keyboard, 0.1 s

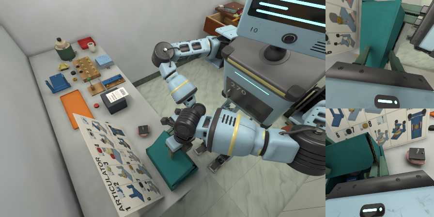R 13 689 335, -76 41 -51, -55 3 83, 2. L 66 630 251, -8 100 -5, 81 10 58, 55. Base. Camera 781, 1 80 60, 100 -1 0

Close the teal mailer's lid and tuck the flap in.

L> a1 k1 j2 x3
